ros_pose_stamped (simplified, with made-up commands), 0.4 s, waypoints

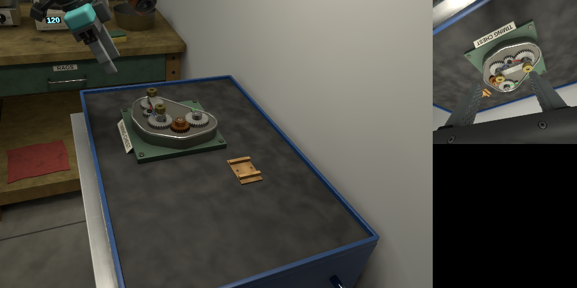R 533 152 1149, 36 -19 -91, 47 88 0, 70. Camera 271 -518 1467, 52 61 -60, 80 -60 8
pose: {position: {x: 0.5328, y: 0.1520, z: 1.1490}, orientation: {x: 0.235, y: 0.949, z: -0.050, w: 0.203}}
gripper: {position: 0.0704}

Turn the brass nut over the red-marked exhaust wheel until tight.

pose: {position: {x: 0.5124, y: 0.1448, z: 1.1470}, orientation: {x: -0.115, y: 0.959, z: 0.030, w: 0.258}}
